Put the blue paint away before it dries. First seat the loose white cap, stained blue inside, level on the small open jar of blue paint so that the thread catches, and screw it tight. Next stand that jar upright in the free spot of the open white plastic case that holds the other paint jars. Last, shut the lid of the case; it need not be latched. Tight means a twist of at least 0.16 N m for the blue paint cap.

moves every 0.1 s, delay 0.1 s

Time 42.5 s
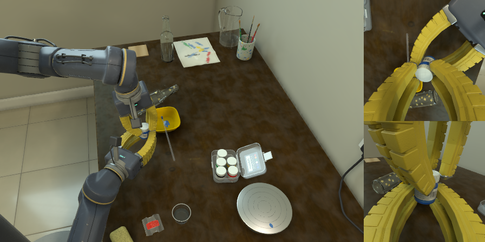C549 R473681395547506588588500453025e432677257 L471671392516599504407516467019e391638430

hold
hold
hold
R499499497
R497499494
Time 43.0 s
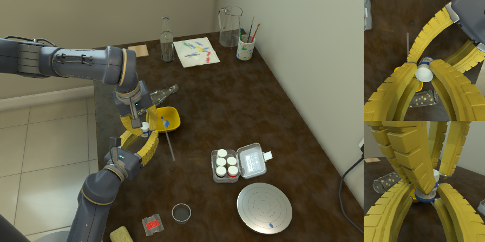C549 R472681395547506588588500453038e431677257 L472671392516599505407517467019e391638430

R497499494501500500500
R498499496
hold
hold
R500500500500500500476
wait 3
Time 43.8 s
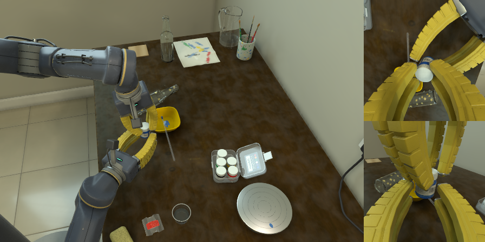C549 R471680392547505588588500453038e430677255 L472671392516599505407517467019e391638430

hold
hold
hold
hold
hold
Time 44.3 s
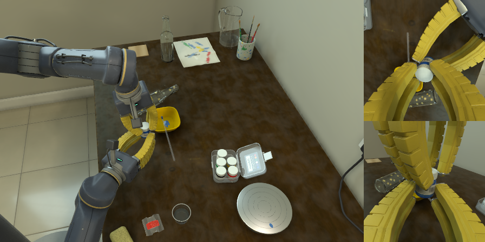C549 R471680392547505588588500453027e429677255 L472671392516599505407517467019e391638430

hold
R501501501500500500510
R501501501500500500506
hold
R500500500
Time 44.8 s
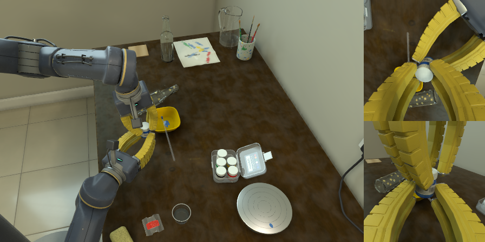C549 R471681392546505588589500453027e429677255 L472671393516599505407517467019e391638430

hold
hold
R500500501
R501500501
R501501502
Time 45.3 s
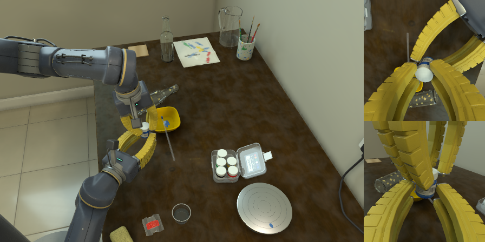C549 R471681392547505588588500453035e429677255 L472671392516599505407517467019e391638430

R501501502
hold
hold
R500499500500500500480
hold
hold
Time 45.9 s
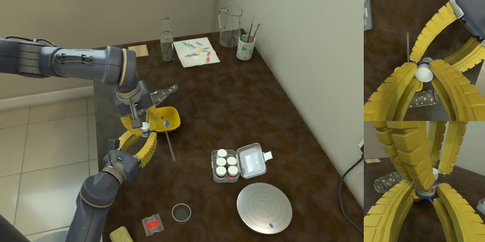C549 R472681393547505588588500453035e430677256 L472671392516599505407517467019e391638430

hold
hold
hold
hold
hold
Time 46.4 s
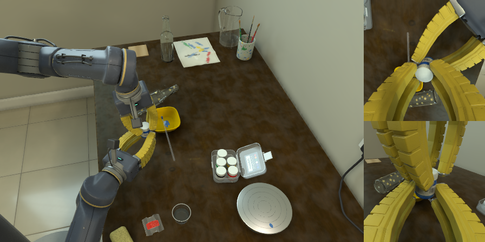C549 R472681393547505588588500453027e430677256 L472671393516599505407517467019e391638430

L500500499499500500513
hold
hold
hold
hold
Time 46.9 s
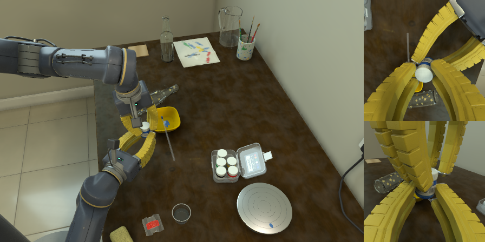C549 R472681393547505588588500453027e430677256 L472671392516599504407517467033e390638430

hold
L500500501500497501500
L500500501500492501500
L500500500499485502500
L500500500497476503500
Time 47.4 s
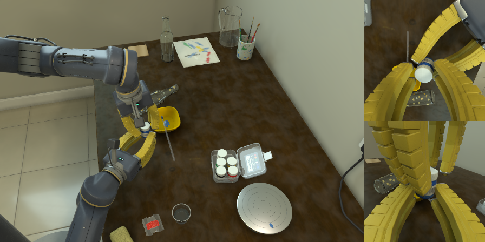C549 R472681393547505588588500453027e430677256 L472671392514599505410515459034e391638430

L500501501496469504500
L500501501496465504500e508488500
L500500501496463504500e508488500
L500500500496462505500e508487501
L501500500496463504500
